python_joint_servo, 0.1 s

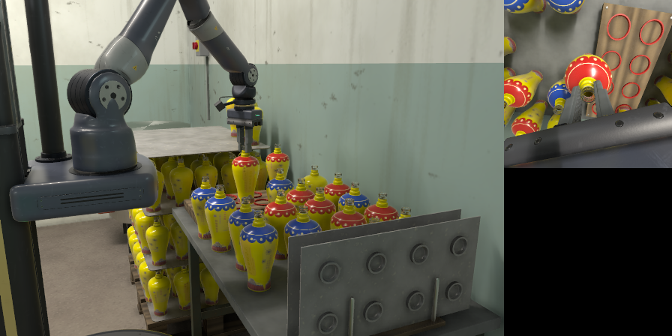R joints -26 45 87 -1 48 1, 483 201 247, 0 -1 -100, -42 91 -1, 20. Torso joints 472. Base. Camera 25 -1059 504, 35 91 -23, 93 -36 -1
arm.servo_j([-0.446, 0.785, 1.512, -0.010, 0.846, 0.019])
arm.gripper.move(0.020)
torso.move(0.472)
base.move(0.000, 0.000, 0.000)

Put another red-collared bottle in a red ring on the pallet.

arm.servo_j([-0.520, 0.859, 1.361, -0.001, 0.918, 0.009])
arm.gripper.move(0.000)
